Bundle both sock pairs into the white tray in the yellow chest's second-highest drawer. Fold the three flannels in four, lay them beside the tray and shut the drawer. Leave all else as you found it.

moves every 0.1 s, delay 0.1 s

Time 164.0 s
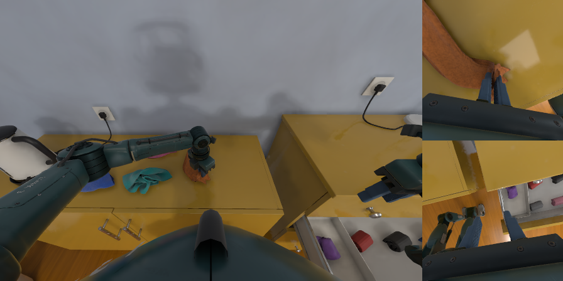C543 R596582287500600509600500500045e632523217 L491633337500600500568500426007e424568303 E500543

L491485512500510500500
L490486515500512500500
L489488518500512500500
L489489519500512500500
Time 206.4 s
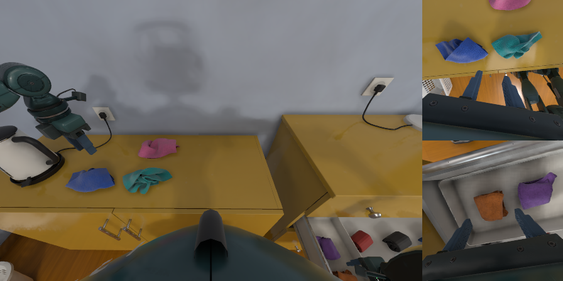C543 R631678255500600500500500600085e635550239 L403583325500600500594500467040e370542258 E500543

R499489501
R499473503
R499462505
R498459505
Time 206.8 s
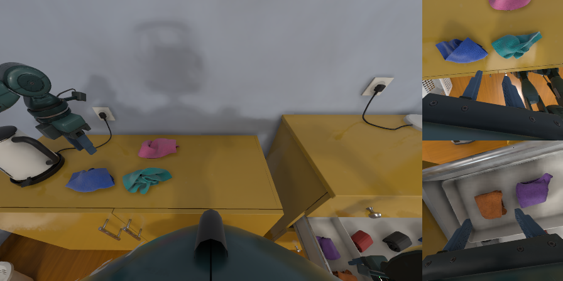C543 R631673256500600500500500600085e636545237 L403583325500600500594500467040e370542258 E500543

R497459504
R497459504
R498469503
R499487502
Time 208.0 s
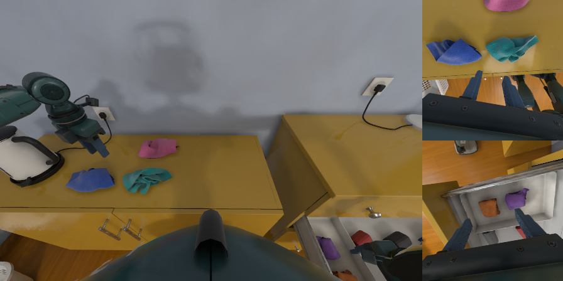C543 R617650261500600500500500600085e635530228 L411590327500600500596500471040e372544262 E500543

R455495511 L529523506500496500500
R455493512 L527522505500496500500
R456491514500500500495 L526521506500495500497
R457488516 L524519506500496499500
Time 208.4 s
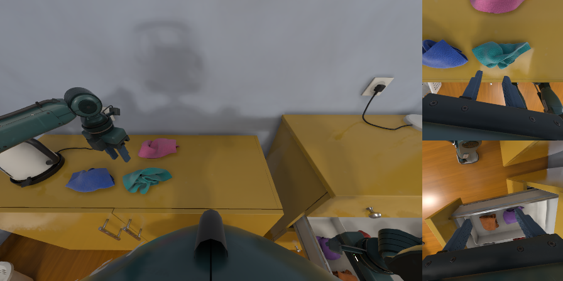C543 R598647266500600500499500600085e636537232 L423599329499600500597500477040e376548270 E500543

R458485519500500500490 L521517505500497499500
R459483522 L518516504500497500500
R459481523500501501495 L517515505501497500495
R459481524e492525535 L516514505501497500500e509504511
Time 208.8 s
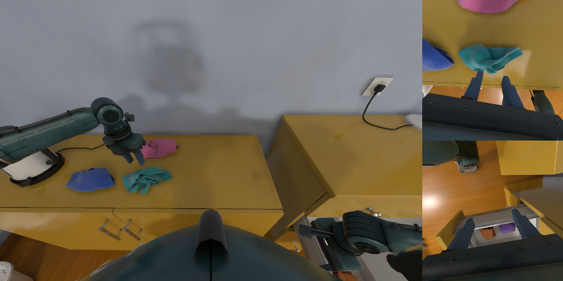C543 R580641273501600500499500600075e636547241 L432607332500600500598500483037e381552276 E500543

R460481524500500500495e488524541 L515513505500497500500
R460480524 L516513505500498500500
R460480523500500500495 L516515505500498500496
R461480525 L516515505500497500500
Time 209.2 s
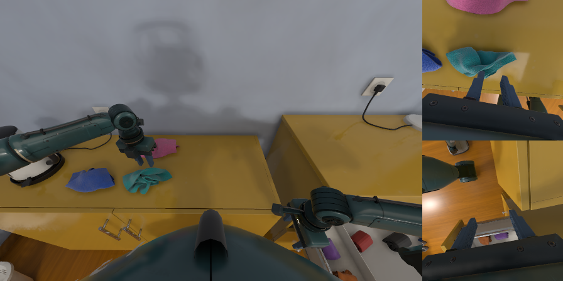C543 R563633283500600500499500600065e631558258 L439613334500600500599500487032e385555281 E500543

R464479527500500502500 L515515504500497500500
R467477529500500507500 L513517504500498500500
R470475531500500512500 L512518503
R474473533500500516500 L511519503501499500500
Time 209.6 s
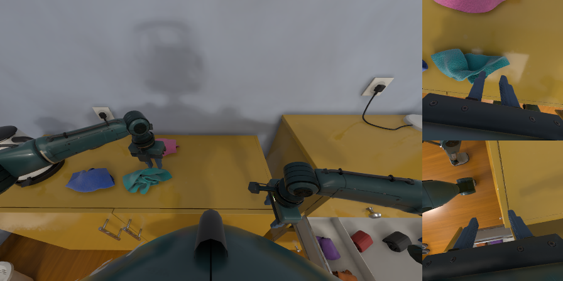C543 R547624294497600500499500600060e622563273 L446620335500600500600500490028e389559285 E500543

R476472535500500517500 L511520503
R477472535500500516500 L510520503500499500500
R478473533501500515500 L509519503
R486483521501500510500 L505512501
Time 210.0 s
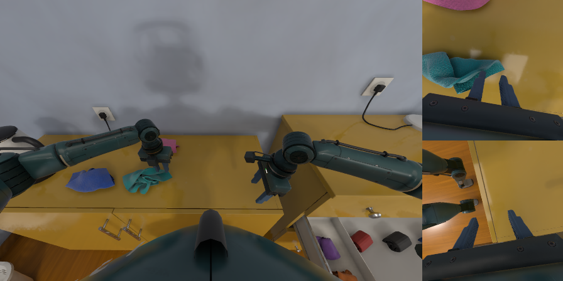C543 R535610310471596499499500600060e619561279 L451629337500600500600500492028e395564288 E500543

R495494508
L500500500
R500500499500500500500
L500501500
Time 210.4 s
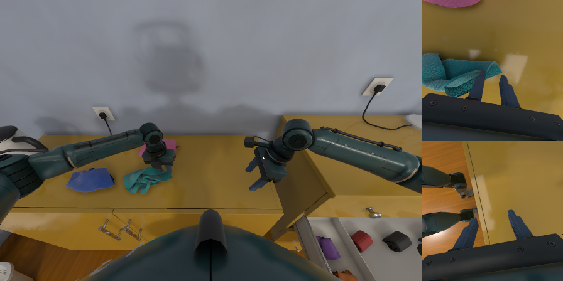C543 R533608314466594500499500600060e618561280 L452631337500600500600500492028e395564288 E500543

L500506500500499500500
L499513499500498499500
L499517499500497499500
L499515499500497500500
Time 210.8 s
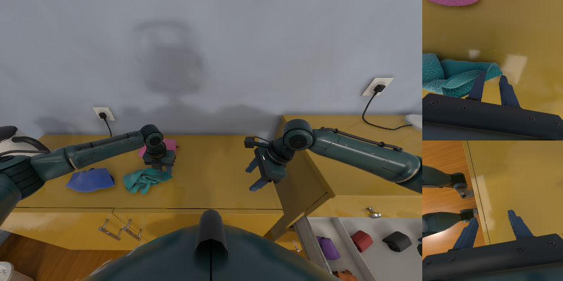C543 R533608314466594500499500600060e618561279 L452634337500600500600500493028e395566288 E500543

L499509499
hold
hold
hold
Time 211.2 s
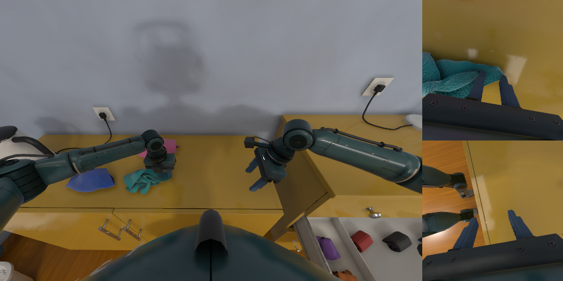C543 R533608314466594500499500600060e618561279 L451638337500600500600500496028e396567287 E500543

hold
L500502501
L500503500
L501504500
L501503500
hold
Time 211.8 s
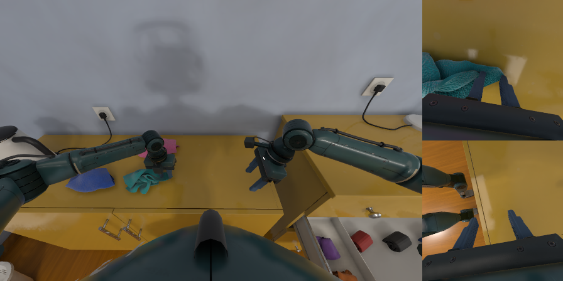C543 R533608314466594500499500600060e618561279 L451639337500600500600500496028e396568287 E500543

L500502500500500500492
L500503500
hold
hold
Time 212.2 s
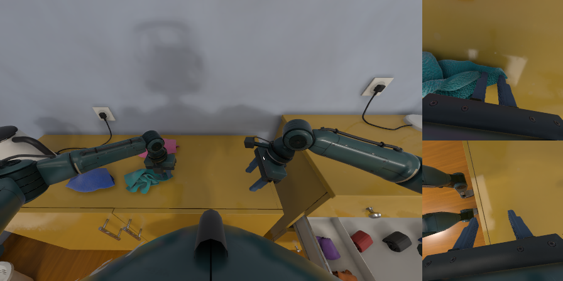C543 R533608314466594500499500600060e618561279 L451639337500600500600500496021e396568288 E500543

L501503499500500499495
hold
hold
hold
L501503499499500499494
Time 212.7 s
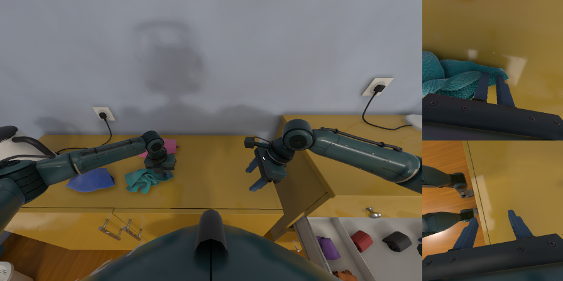C543 R533608314466594500499500600060e618561279 L451639337500600501600500496016e396568287 E500543

hold
hold
hold
L500504499500501500497
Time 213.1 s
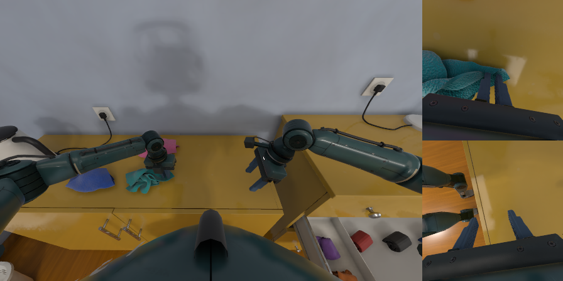C543 R533608314466594500499500600060e618561279 L451639337500600500600500496010e396568287 E500543

hold
L501503499499500500503
R500501501
L501503499499500499495
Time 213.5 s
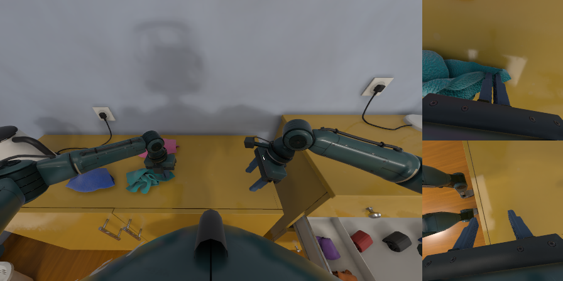C543 R533608314466594500499500600060e618561279 L451639337500600500600500496005e396568288 E500543

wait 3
L500504499
hold
hold
L500503499
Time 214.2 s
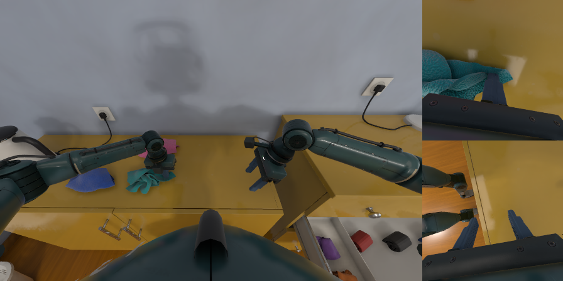C543 R533608314466594500499500600060e618561279 L451639337500600500600500496000e396568287 E500543

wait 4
R490501505 L500493499
R480502510e485503518 L499483498
R474503512 L497477499500500500500
R474504512 L494476499500501501510
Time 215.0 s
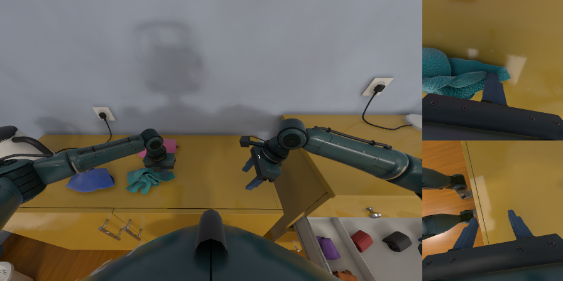C543 R529608316466594500499500600060e615562283 L451636337501600500600499496000e395567287 E500543

R472505512500500499500 L491478498500507500500
R469507512500500498500 L487480498500514498516
R467508512500500498500 L481483497500517498500
R466508512500500498500 L479483497501518498511
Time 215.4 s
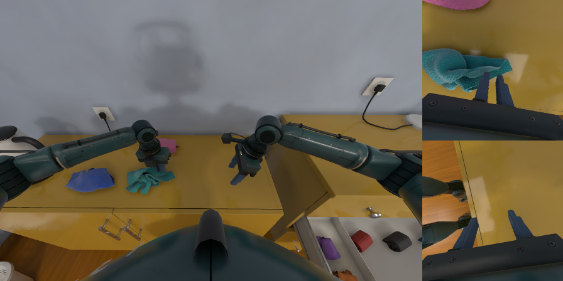C543 R517610321467595499499500600060e604565292 L447626336501600500599499486019e391562285 E500543

R466508512500500498500 L479483496501518498500
R466508512501500498500 L480484496501517497511
R466508512501500498500 L480484496500517497500
R465508511500500498500 L479484496500517498511
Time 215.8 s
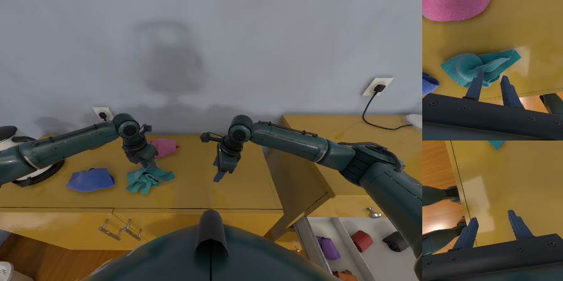C543 R502614326471596499499500600060e589567301 L438619334505600501592496460039e384558279 E500543

R466509511500501498500 L479484496501517498500
R468509510500501498503 L479485496501517498503
R471508509 L481485497502517496500
R473507508 L482486499504516494500
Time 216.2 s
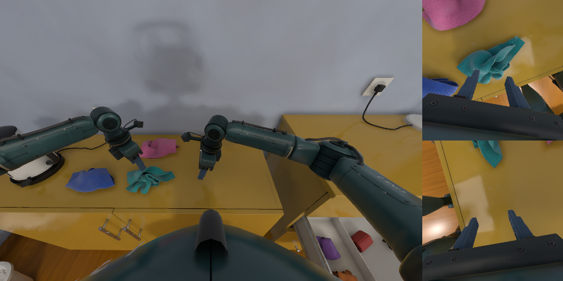C543 R488618330474596499499501600063e573568305 L430612333508600500579494439052e378554273 E500543

R476508507501500500500e475498504 L482488499504515493500
R477508506501500500503 L482488498504515492503
R478507506 L483488498504515492500
R477508505 L483488498504515493500
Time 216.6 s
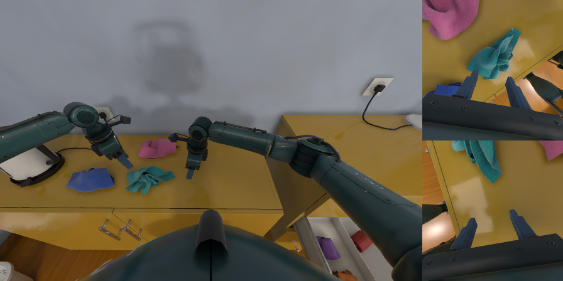C543 R477621333474597500499500600066e562568307 L422607332519598503562490422055e374551265 E500543

R477508506500500500500 L482488498504515493500
R477508506500500500504 L482488498504515493504
R478508506 L482488498504515493500
R478508506 L483488498505516492500
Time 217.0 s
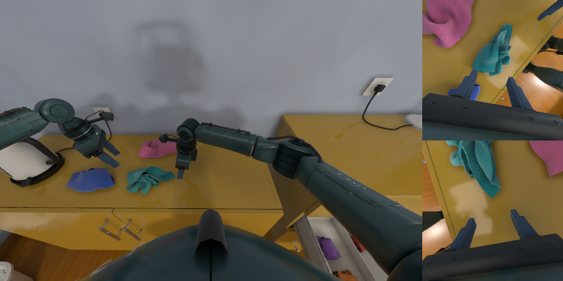C543 R467624335474597499499501600070e551569306 L414602331530595503542490410059e371549258 E500543

R477508506 L483487498505516492500
R478508505 L483488497504514493500
R486505503 L489493498502509496500
R496501501500500500503
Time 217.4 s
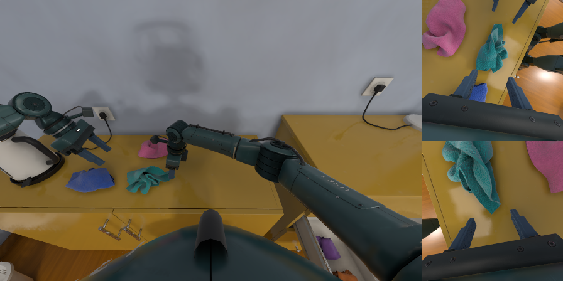C543 R458628338474597499499500600070e539569304 L407596330541591502520493402059e370547255 E500543

hold
hold
L500500500
hold
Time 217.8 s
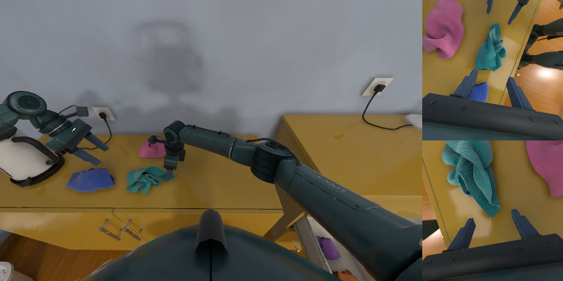C543 R457628338474597499499501600073e537568304 L406596330542591500517493402059e370547255 E500543

hold
R497508499
R494516498
R493519497
R494516498501499501500
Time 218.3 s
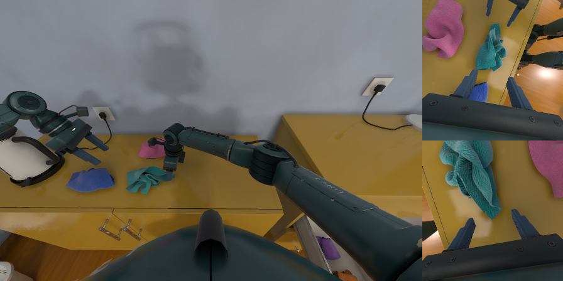C543 R455631338475597499499501600073e535570302 L406596330542591500517493402059e370547255 E500543

R497514499
R498511499
R499508500
R500507500
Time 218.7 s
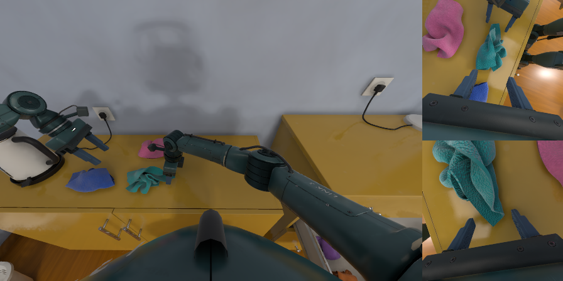C543 R454637337474596500498500600073e533572300 L406596330542591500517493402059e370547255 E500543

R500504500
R500502500
hold
hold
hold
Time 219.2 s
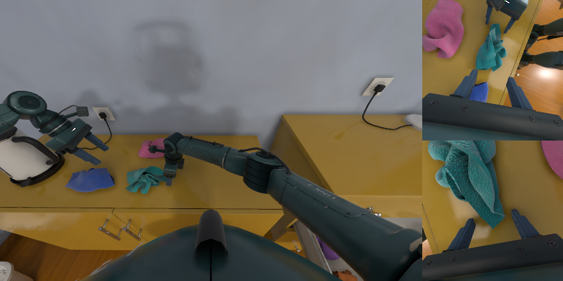C543 R454639337474596500498500600073e532573300 L406596330542591500517493402059e370547255 E500543

R500500500
R500501500
R500502500
R499502500500500500488
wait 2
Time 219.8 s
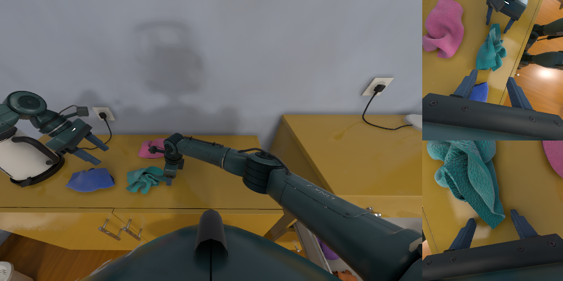C543 R453640337474596500498500600061e532573299 L406596330542591500517493402059e370547255 E500543

R500501500
R500501500500500500488
hold
hold
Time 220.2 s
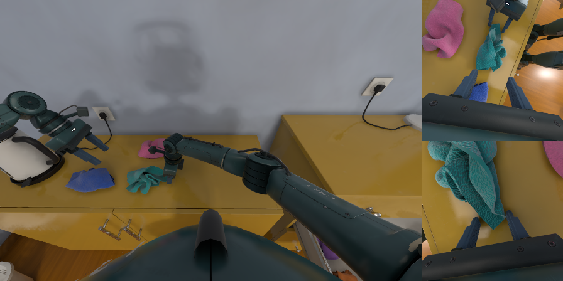C543 R453640337474596500498500600049e532573300 L406596330542591501517493402059e370547255 E500543

R500501501500501500497
R500502501
hold
R500502500501500499490
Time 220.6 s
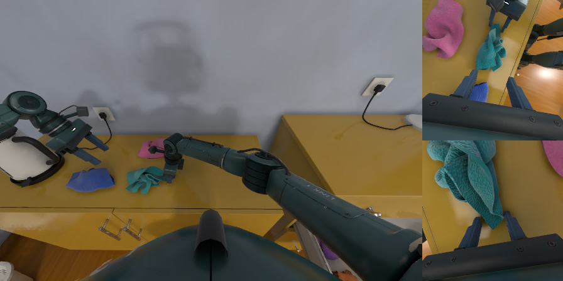C543 R453640337474596500499500600046e531573300 L406596330542591501517493402059e370547255 E500543

hold
R500502502500500500500
hold
R500501502501500500490
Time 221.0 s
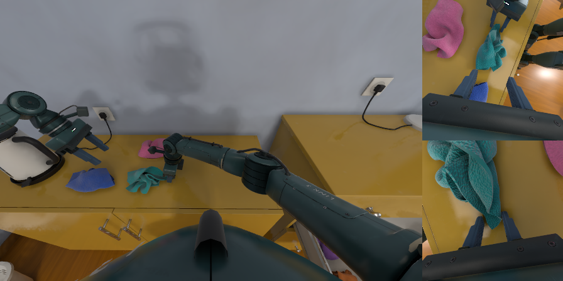C543 R453640337474597499499500600035e531573299 L406596330542591501517493402059e370547255 E500543

R500501501501500500490
R500502501500500500496
hold
R500502501500500500490
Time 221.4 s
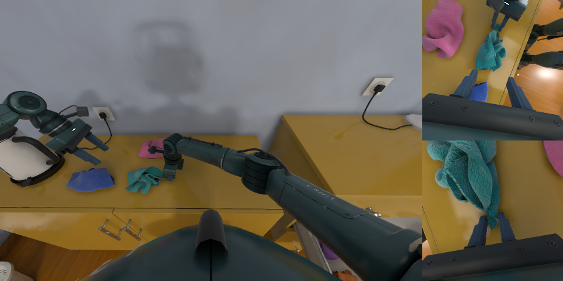C543 R453640337474597500499500600024e531573299 L406596330542591501517493402059e370547255 E500543

hold
R500502501501500500495
hold
R500501501500500500493
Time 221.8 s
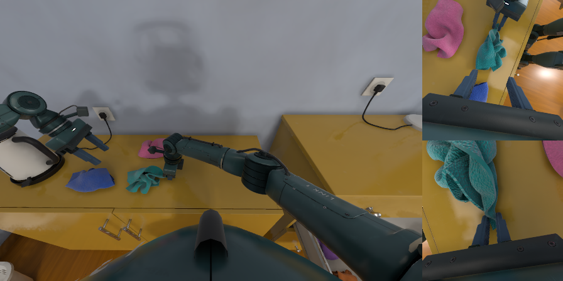C543 R453640337474597500499500600014e531573299 L406596330542591501517493402059e370547255 E500543

R500502501500500500493
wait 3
R500501500
hold
R500502500
hold
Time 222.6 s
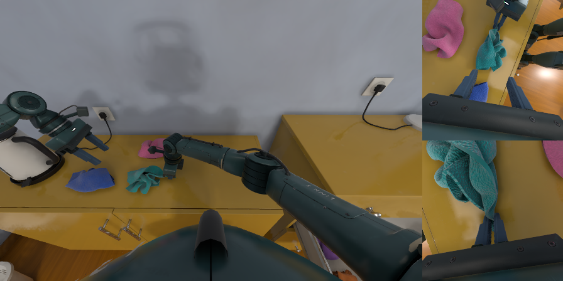C543 R453640337474597500499500600007e531573299 L406596330542591500517493402059e370547255 E500543

hold
hold
hold
hold
hold
R500501500
hold
R500502500
hold
hold
hold
hold
hold
hold
R500501500
hold
R500502500
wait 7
R500501500
hold
R500502500
hold
hold
hold
hold
hold
hold
R500501500
hold
R500502500
hold
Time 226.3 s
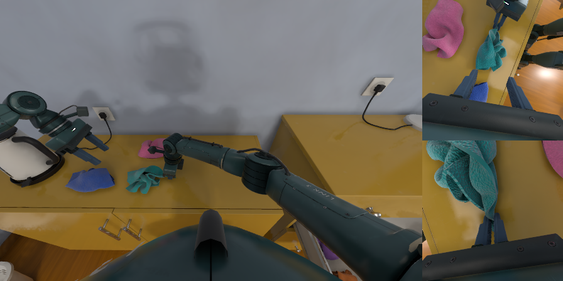C543 R453640337474597500499500600007e531573299 L406596330542591501517493402059e370547255 E500543

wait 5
R500501500
hold
R500502500
hold
hold
hold
hold
R501490500500500501500
R502478500500500502500
R501470500500500502500
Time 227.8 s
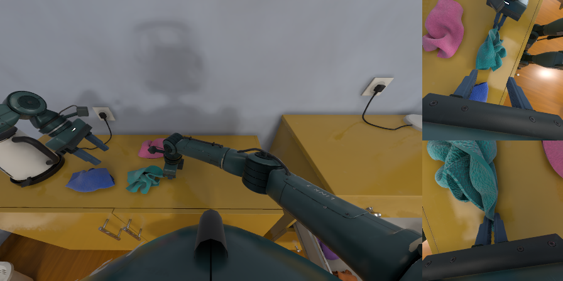C543 R454639337474597500499500600007e532573300 L406596330542591500517493402059e370547255 E500543

R501470498500500502500
R501471499
R502472499499500502500
R504470499499500502500
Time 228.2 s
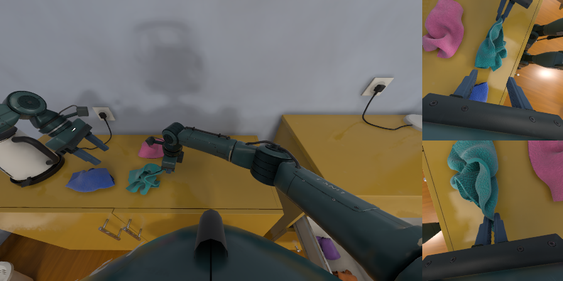C543 R454626336471596500499499600007e537570303 L406596330542591500517493402059e370547255 E500543

R507469499500500502500
R511465500501501503500e520486510
R514463499501501504500e525487509
R518460500502500504500
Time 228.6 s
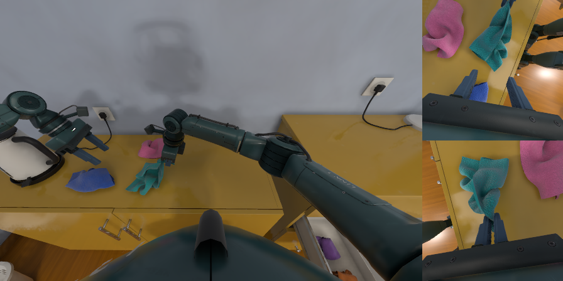C543 R457613336468595500499499600007e544565307 L406596330542591500517493402059e370547255 E500543

R520459499502500504500
R521458500502500505500
R521459500502500505500
R521457500502500505500
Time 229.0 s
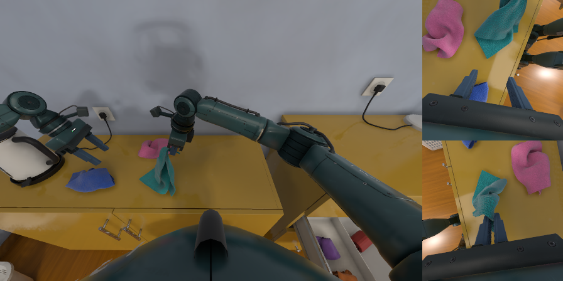C543 R465595336462592503500496600007e556561309 L406596330542591500517493402059e370547255 E500543

R521458499502500504500
R522459499502500504500
R523460500502501504500
R525461501503501504500
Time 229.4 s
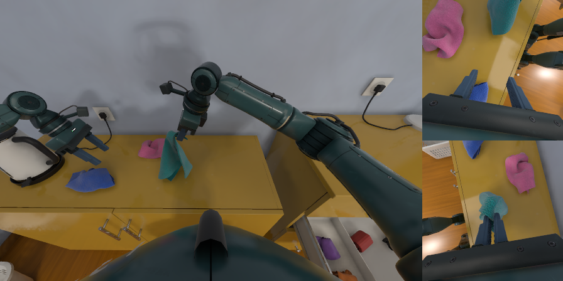C543 R475577336456589507500493600007e566555310 L406596330542591500517493402059e370547255 E500543

R526463502503501504500
R528465503504500503500e525484497
R529465503504500503500
R529464502504501503500
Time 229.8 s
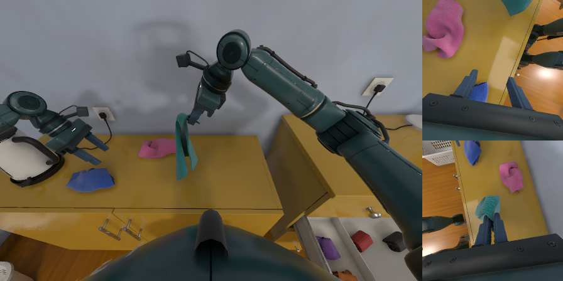C543 R488560337450586512502487599007e579548309 L406596330542591500517493402059e370547255 E500543

R529465502504501503500
R529465503504501503500
R527467503504501503500
R517480501
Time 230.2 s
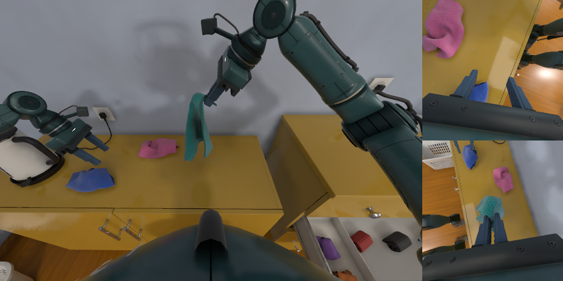C543 R500544338447583518505482598007e587543307 L406596330542591500517493402059e370547255 E500543

hold
R500500501
hold
hold
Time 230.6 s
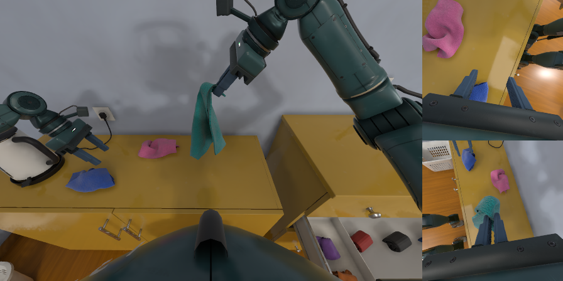C543 R503541339446582519505481598007e588542306 L406596330542591500517493402059e370547255 E500543

hold
hold
hold
hold
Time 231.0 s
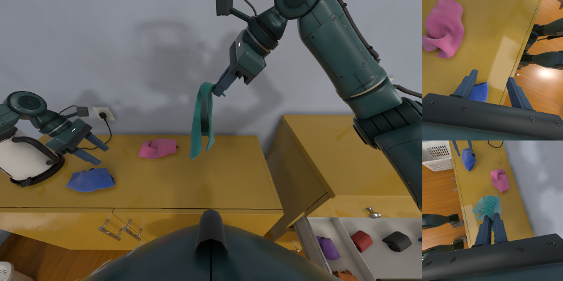C543 R503541339446582519505481598007e588542306 L406596330542591500517493402059e370547255 E500543

hold
hold
hold
hold
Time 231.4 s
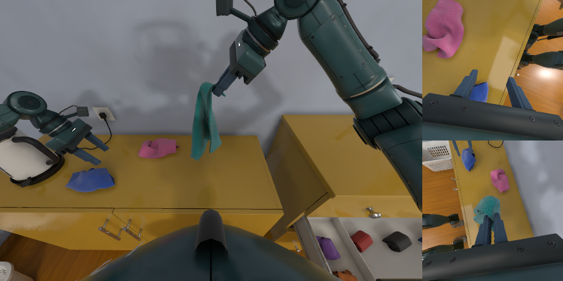C543 R503541339446582519505481598007e588542306 L406596330542591500517493402059e370547255 E500543

hold
hold
hold
hold
